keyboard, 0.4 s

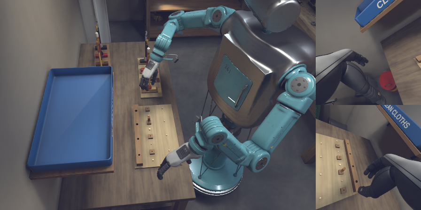R -8 903 869, -1 100 -2, -66 -2 -75, 35, tips 16 22 125, 24 71 125, 6 72 125. L 92 812 380, 0 100 0, 91 0 43, 96, tips 15 12 123, 21 -106 124, 4 -106 125. Base. Camera 1104, 3 77 63, 100 -4 0

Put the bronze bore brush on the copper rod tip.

R> d1 f70 s67 e1 l1 x1
